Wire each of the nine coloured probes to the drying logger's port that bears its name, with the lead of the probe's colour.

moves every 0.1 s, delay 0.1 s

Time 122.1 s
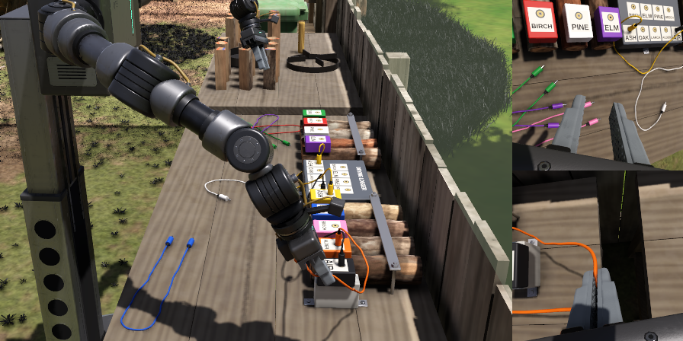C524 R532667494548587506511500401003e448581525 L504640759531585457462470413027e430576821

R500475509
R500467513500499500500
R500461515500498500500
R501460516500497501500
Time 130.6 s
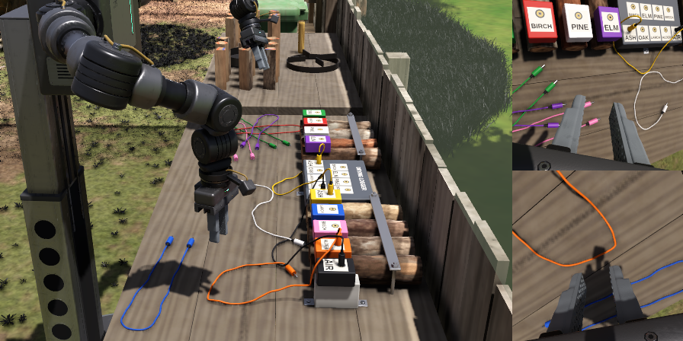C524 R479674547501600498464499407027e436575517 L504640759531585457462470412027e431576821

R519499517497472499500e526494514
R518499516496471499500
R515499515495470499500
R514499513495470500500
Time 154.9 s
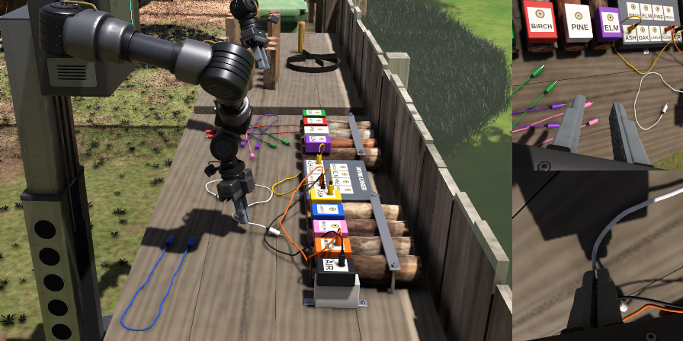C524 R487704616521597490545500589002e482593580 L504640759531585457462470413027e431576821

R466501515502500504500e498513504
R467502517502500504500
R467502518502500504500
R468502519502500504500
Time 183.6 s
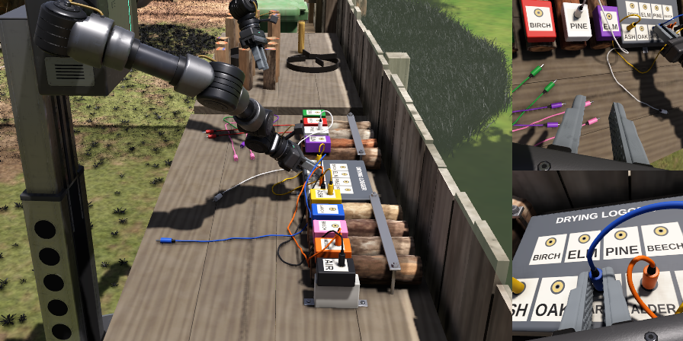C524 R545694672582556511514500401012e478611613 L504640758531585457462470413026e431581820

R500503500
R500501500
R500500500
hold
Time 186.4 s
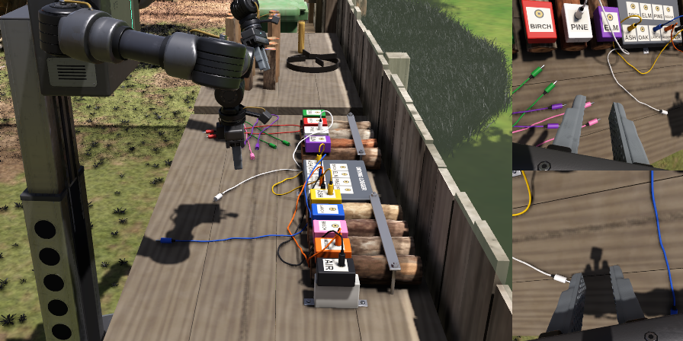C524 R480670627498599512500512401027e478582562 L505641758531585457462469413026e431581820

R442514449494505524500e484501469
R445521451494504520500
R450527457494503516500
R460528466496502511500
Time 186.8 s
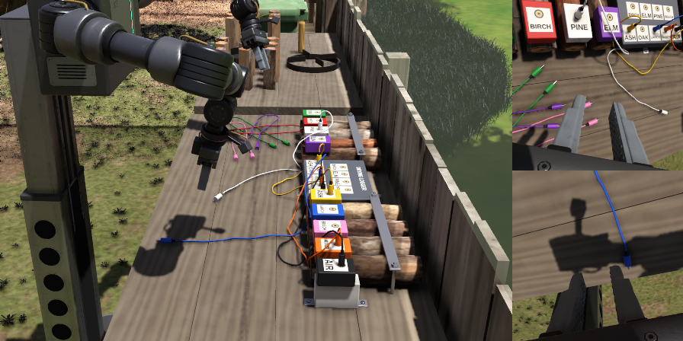C524 R459678608471596505492503400027e471586550 L504641758530585457462469413026e431581820

R472524476497501506500
R485515486499501503500
R494507494
hold
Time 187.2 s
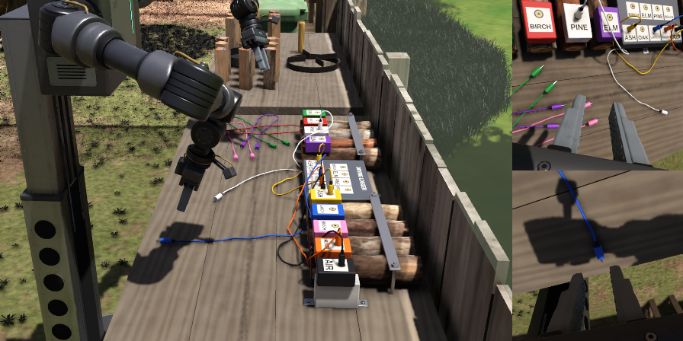C524 R451685601466594504491500400027e467592546 L505641758530585457462469413026e431581820

hold
hold
R497505500500499501500
R494512501500499503500
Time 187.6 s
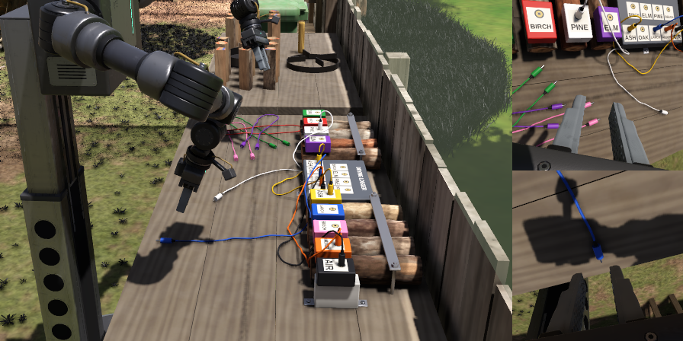C524 R451686601465594503491500400027e467592546 L505641758530585457462469413026e431581820

R491521502500498509500
R488528502500497513500
R486534502501497516500
R484536502501497516500
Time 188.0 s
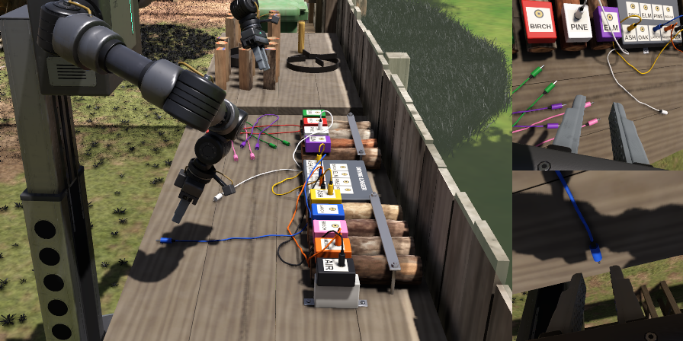C524 R446696601450587502494499400027e468601552 L505641758531585457462469413026e431581820

R486533502501498511500
R488528501500499505500
R492520500e499512508
R496514500
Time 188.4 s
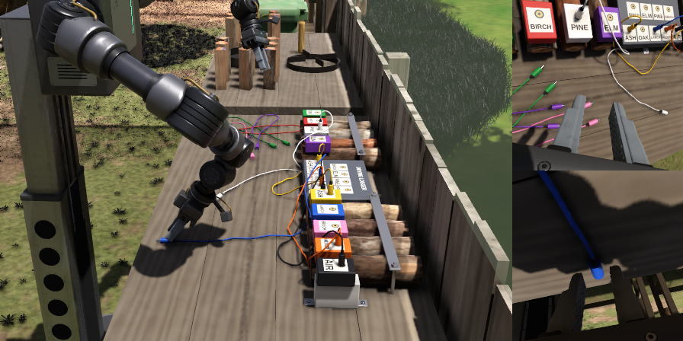C524 R441708602441581502496499400027e468611558 L505641758530585457462469413026e431581820

R499508500
R500505501500500500473
hold
hold
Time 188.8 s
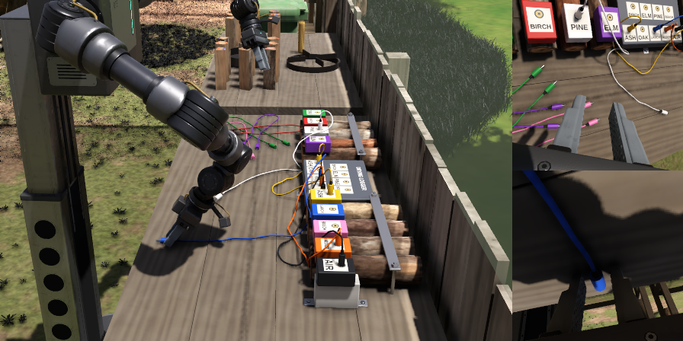C524 R441710602441581501497499400026e468612559 L505641758531585457462469413026e431581820

hold
hold
R500501498
hold
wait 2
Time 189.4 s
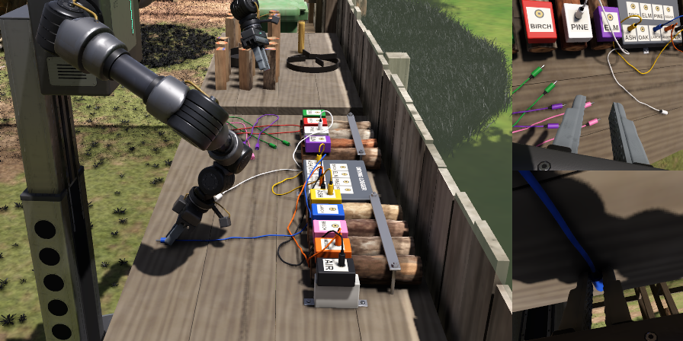C524 R441710602441581502496500400012e468612559 L504641759531585457462469413026e431581820

R500496498
R500489498
R500478500
R499468501
R500456500
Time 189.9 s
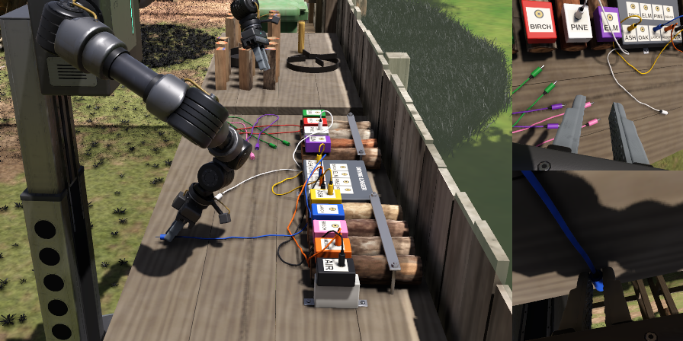C524 R441704602442581501496499400012e468607556 L505641758530585457462469413026e431581820

R500449502501500500500
R504447508505498497500
R509452517510497493500e500468485
R516472527516495488500e497480487
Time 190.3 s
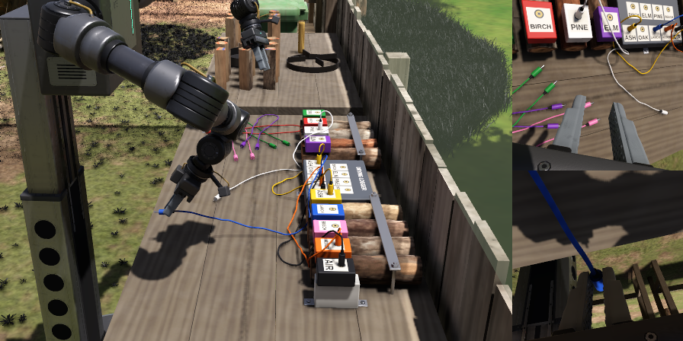C524 R442684604445583504498504400012e469594550 L505641758530585457462469413026e431581820

R522493536521494484500e495495491
R528507541522494480500
R532510541522496478500
R536508539520497476500
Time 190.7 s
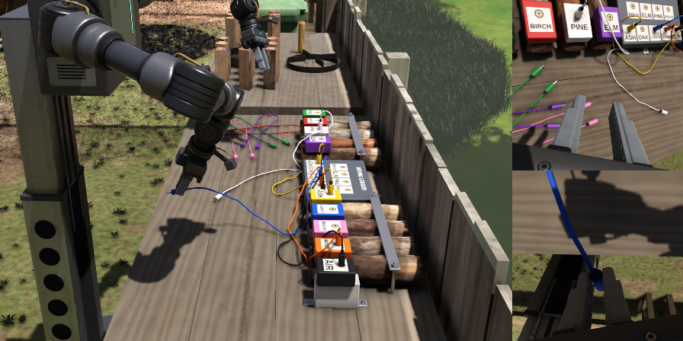C524 R451681619463590524510529405012e467595547 L505641758530585457462469413026e431581820

R540504537518498474500
R543499534516500473500
R546495530514502472500
R549490523511504470500
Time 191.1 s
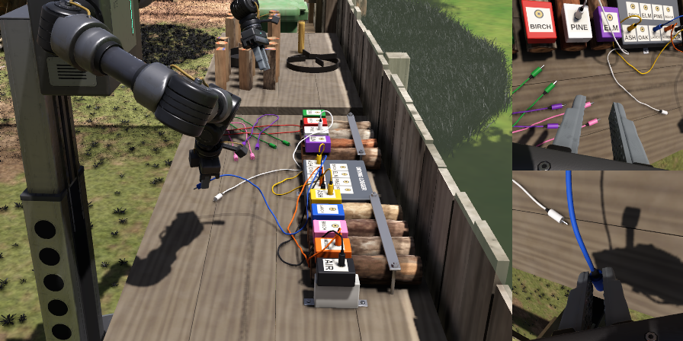C524 R467682633494589545526545415012e462601544 L505641758531585457462469413026e431581820

R552487516509506470500e486514490
R553484506505509470500e486512490
R554481497502511470500
R553478485498514472500
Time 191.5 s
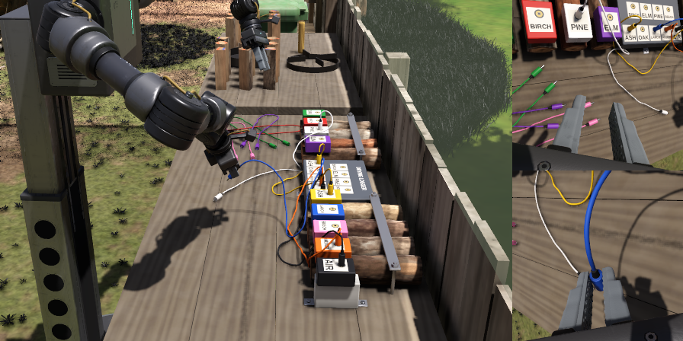C524 R488677639533578552536541416012e457606540 L505641758531585457462469413026e431581820

R550479473495517474500
R545479461491519477500
R539481451488522480500e486508491
R530484444486523486500e489504492
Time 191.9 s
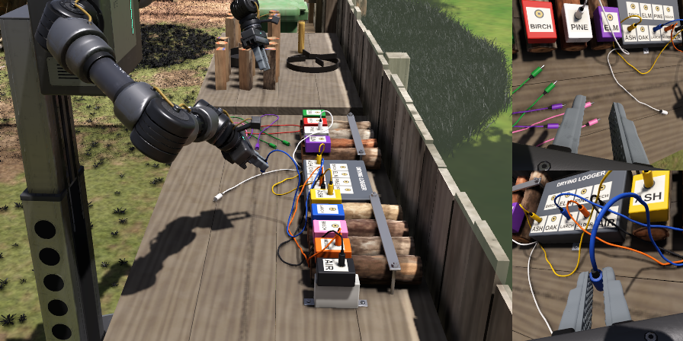C524 R507668627568565535527522406012e451610536 L505641758530585457462469413026e431581820

R521489440485523490500e490501491
R512493450487518495500
R505496462491513498500
R502498479495508499500
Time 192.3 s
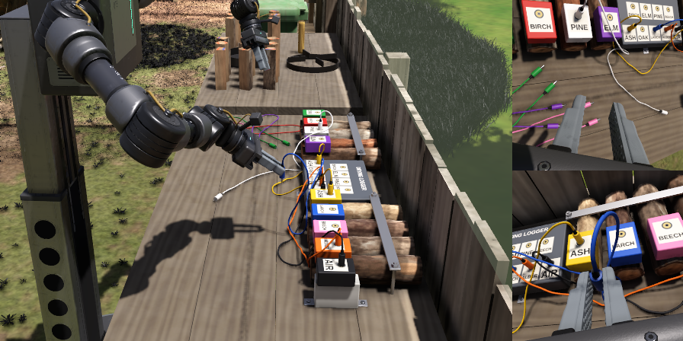C524 R515664607581559503502503400012e448610533 L505641758531585457462469413026e431581820

hold
hold
hold
hold
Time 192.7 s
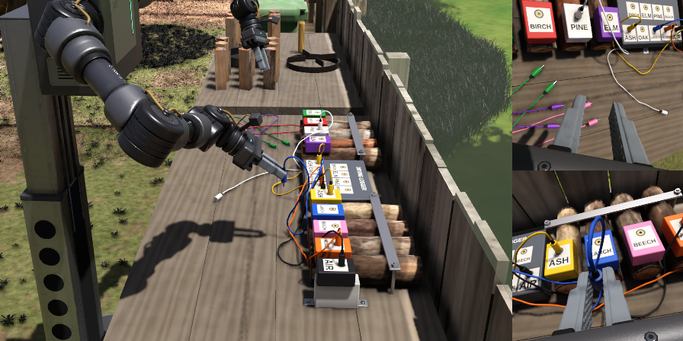C524 R515663603581559497497499400012e448609533 L505641758530585457462469413026e431581820

hold
R505500502
R513500504
R523500507
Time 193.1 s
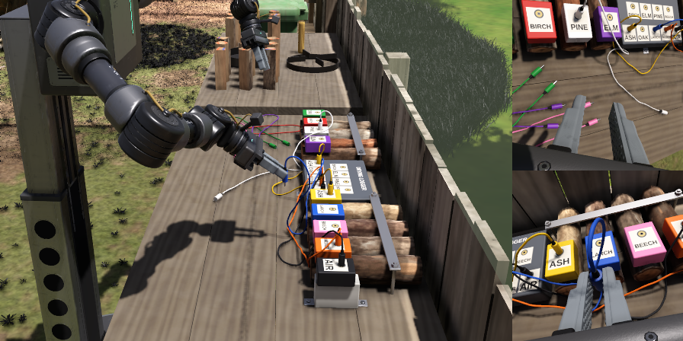C524 R517663604581559497497500400012e448611535 L504641758531585457462470413026e431581820

R532500510
R539502511
R542505508
R539513500
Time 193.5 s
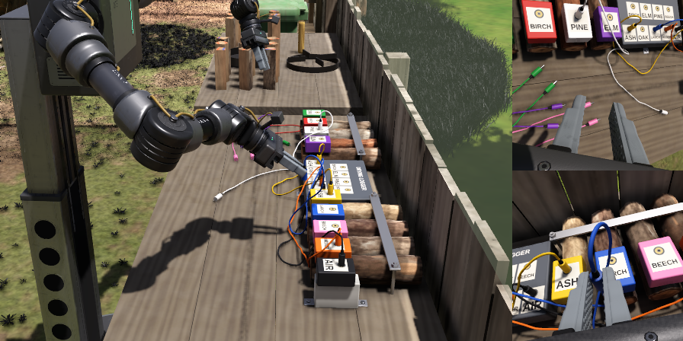C524 R532665608581559497497500400012e454615542 L505641758531585457462469413026e431581820

R534520492
R526523486
R519521486
R513517488
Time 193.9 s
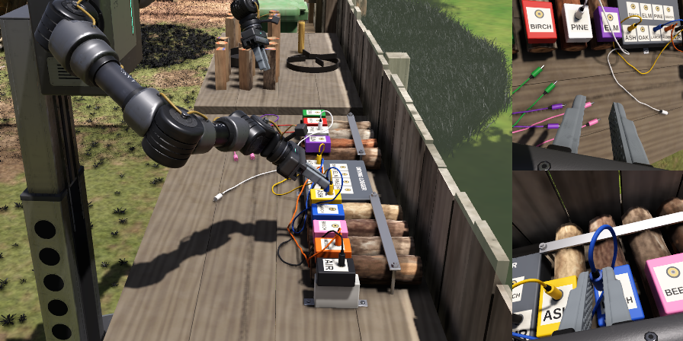C524 R544673604581559497497500400012e457615546 L505641758530585457462469413026e431581820

R509512492
R504508496
R501505499
R500504500
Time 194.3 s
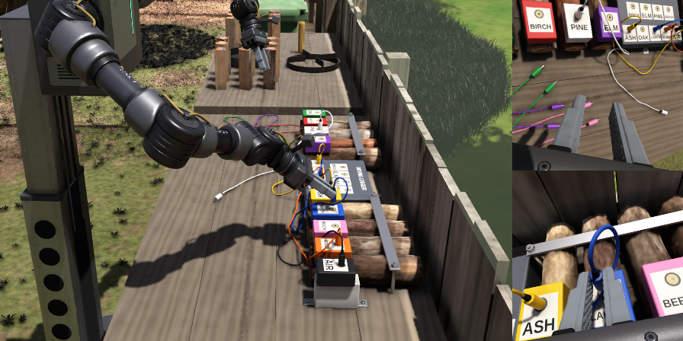C524 R546677602581559497497500400012e457616547 L505641758530585457462469413026e431581820

R500504500
R499505500
R499506500
R500506500
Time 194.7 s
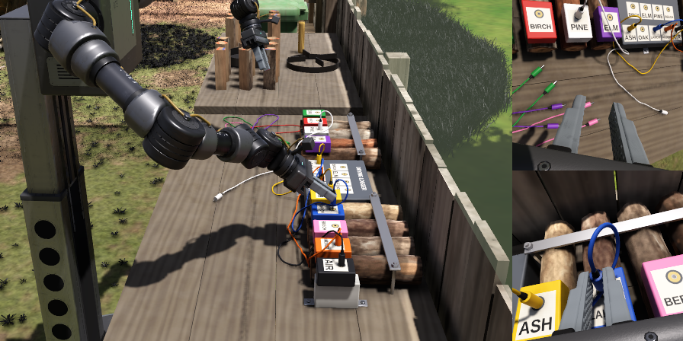C524 R546679602581559497497500400012e457617547 L505641758530585457462469413026e431581820

R500505500
R500504500
hold
hold
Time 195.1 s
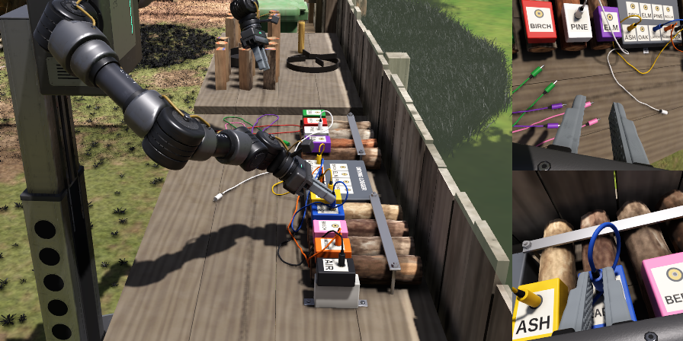C524 R546680602581558497497499400012e457617547 L504641758531585457462469413026e431581820

hold
R500507500
R500510500
R501513500
R501514500
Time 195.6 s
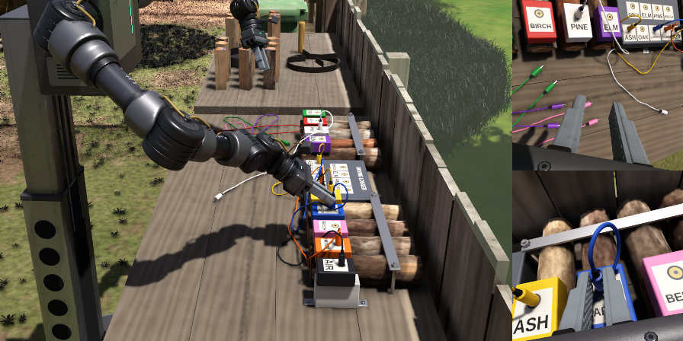C524 R546681602582558497497500400012e457618548 L504640758531585457462469413026e431581820

R501517500
R501519500
R500518500
hold
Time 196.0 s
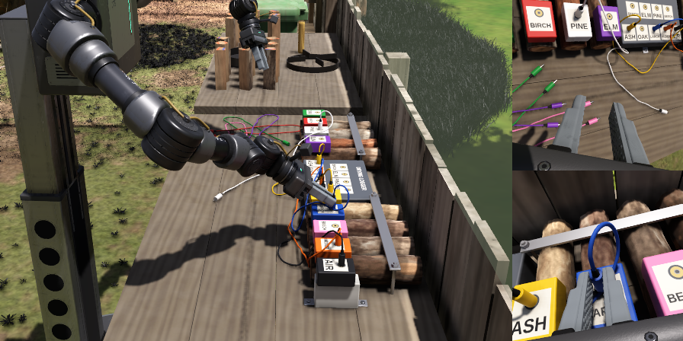C524 R546682602583556497496500400012e457619549 L504640759531585457462470413026e431581820

R499514500
R499510500
R499507500
R500504500
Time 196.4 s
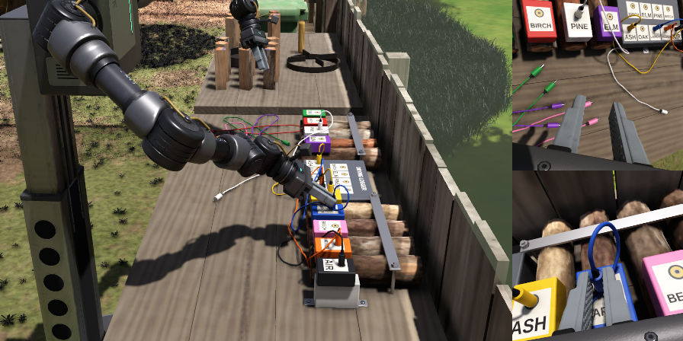C524 R546682602582557497497500400012e457618548 L504641759531585457462469413026e431581820

hold
R499503500
hold
hold
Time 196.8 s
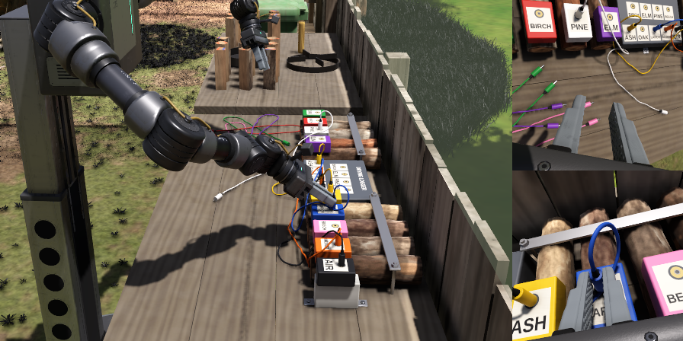C524 R546682602582558497497499400012e457618548 L504641758531585457462469413026e431581820

hold
R499501500
R500498500
R500493500
R500488500
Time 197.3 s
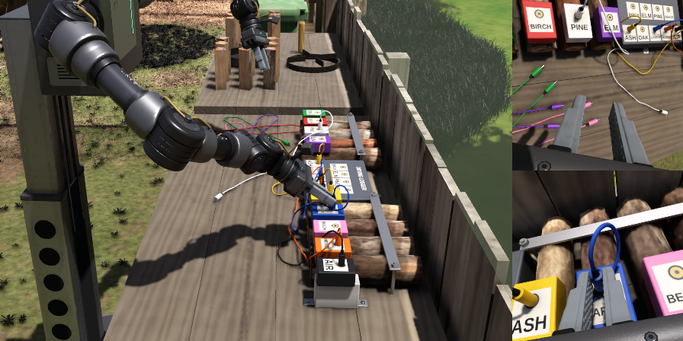C524 R546681602581559497497499400012e457618548 L505641758530585457462469413026e431581820

R500479501
R500471503
R500477513
R504485523
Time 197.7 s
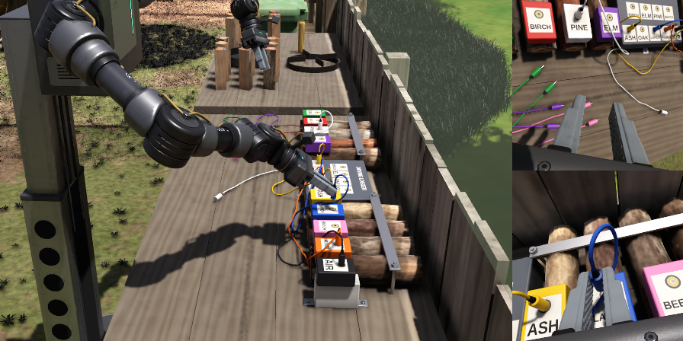C524 R546672603581559497497500400012e457615547 L504640758531585457462470413026e431581820

R506492530
R506498529
R504500523
R502500514
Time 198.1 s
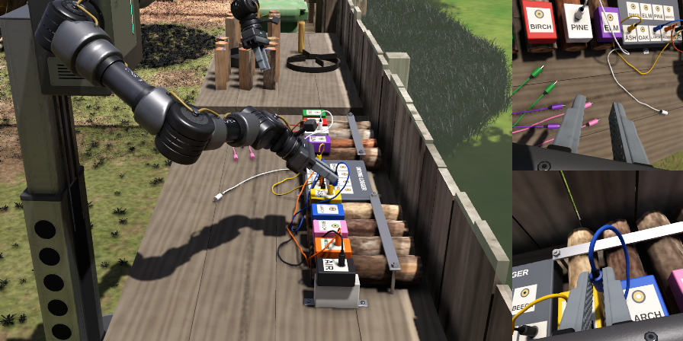C524 R549671615581559497497499400012e462617555 L505641759530585457462469413026e431581820

R500500502
R498501493
R497502483
R496503476
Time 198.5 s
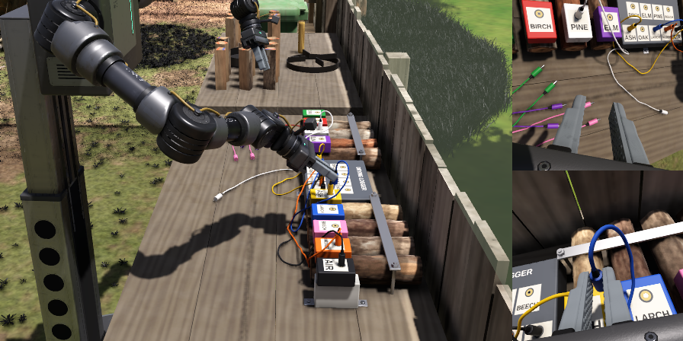C524 R548671613581559497497500400012e462617553 L505641758530585457462469413026e431581820

R495504471
R494506472
R496509480
R498512489
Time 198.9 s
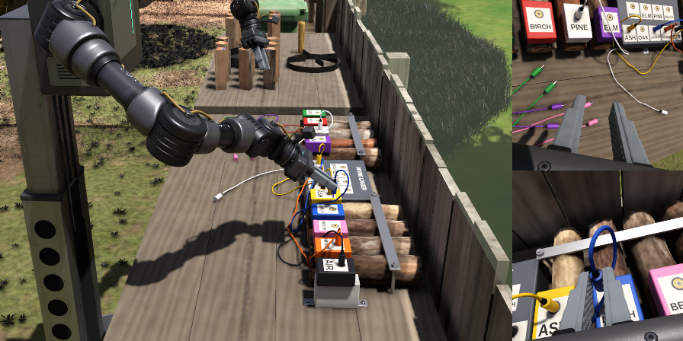C524 R546673603581559498497500400012e457615546 L504641758531585457462469413026e431581820

R500511496
R500509499
R500507500
R499506500
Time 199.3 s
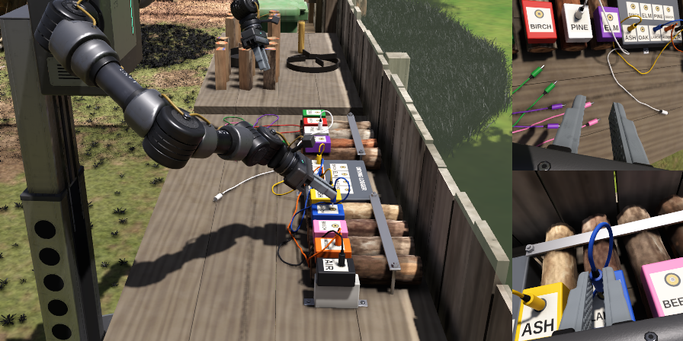C524 R546677602581559497497500400012e457616547 L505641759530585457462469413026e431581820

R499505500
R500505500
R500506500
R500506500
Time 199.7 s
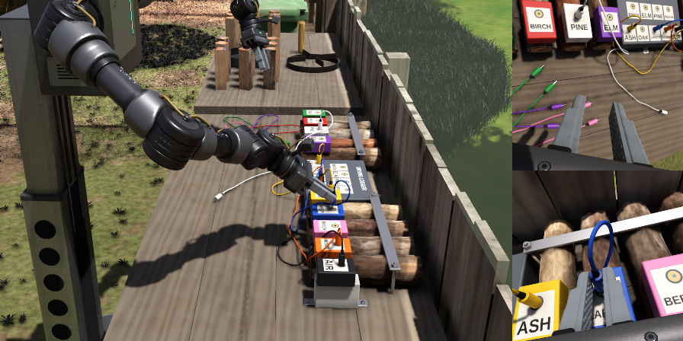C524 R546679602581559497497500400012e457617547 L505641758531585457462469413026e431581820

hold
hold
hold
hold
R499507500
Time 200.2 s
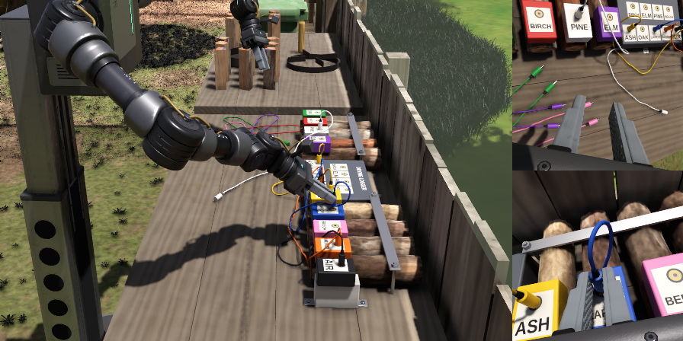C524 R546680602581558497497500400012e457617547 L504641758531585457462469413026e431581820

R499510500
R500513500
R499514500
R500517500
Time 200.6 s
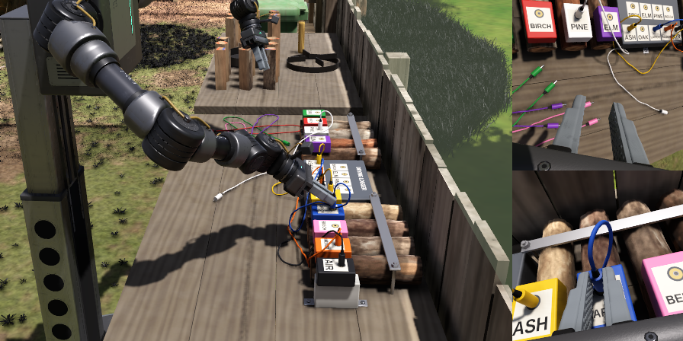C524 R546681602582557497497500400012e457618548 L504640759531585457462469413026e431581820

R500519500
R500518500
hold
R500514500
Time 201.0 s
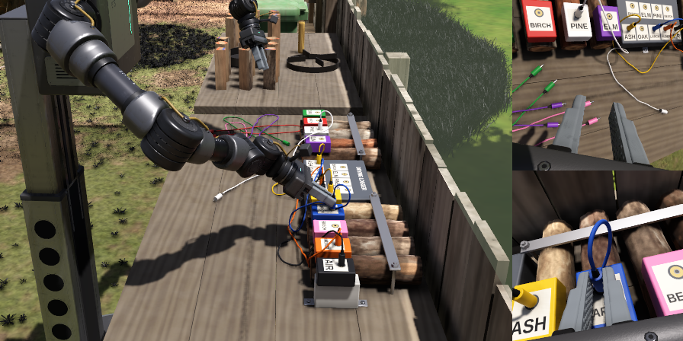C524 R546682602583556497496500400012e457619549 L503640759531585457462470413026e431581820

R500510500
R500505500
R500502500
R500501500
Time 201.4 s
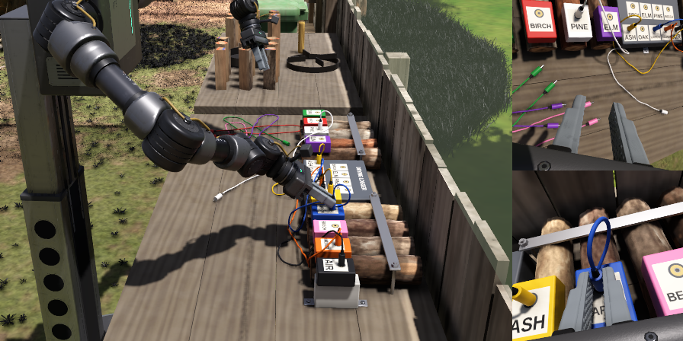C524 R546682602582557497497500400012e456619548 L504641758531585457462469413026e431581820

hold
hold
hold
R500501500500500501514 L502504502499496502500
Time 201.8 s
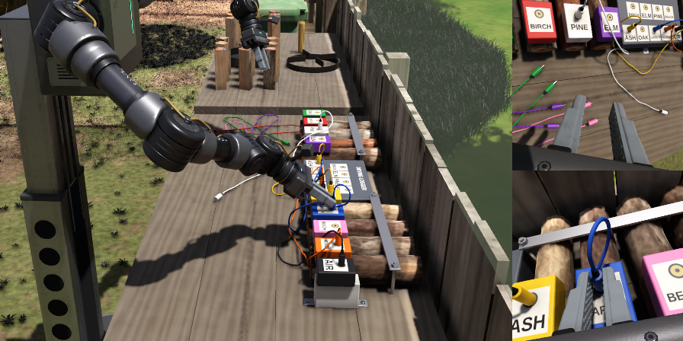C524 R546682602581558497497500400012e457619548 L504641758531585457462469413026e431581820

L503510505498492505500
R497498500 L505516508496486508500
R493494500 L507519510495481510500
R488490500 L507520510494477512500
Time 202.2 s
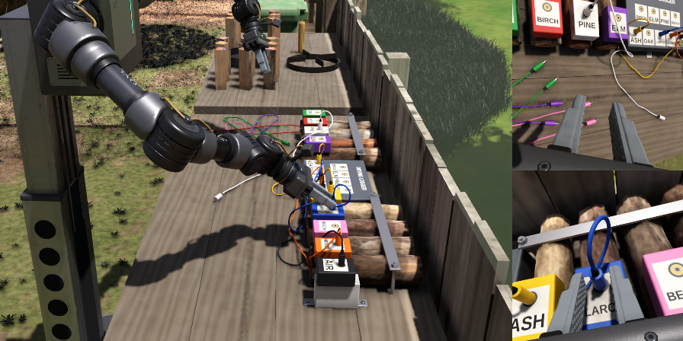C524 R545682602581559497497499400026e456618547 L506645761530586458477463410026e432583820

R483486501 L506519509494475513500
R478480501 L505517509494475513500
R474473500501499500500 L504515508494475513500
R470465496502497503500 L504514507494475513500
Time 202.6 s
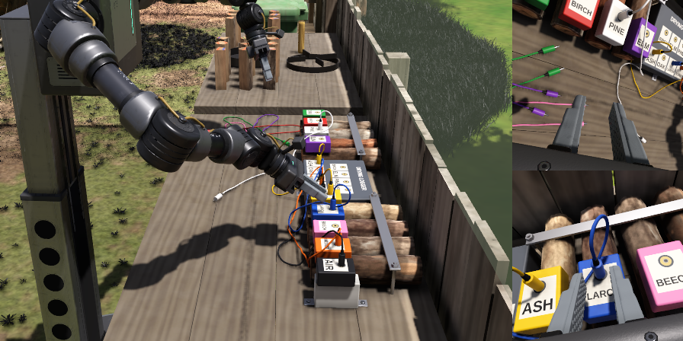C524 R538675602581559497497500400026e453616541 L509652765528587460516455412026e434586818

R466459490504495507500 L504514507494474513500
R463460476505492511500 L504512506494474512500
R461466464506490514500e474457460 L503512505494475512500
R459472455508487518500 L503511505495475512500
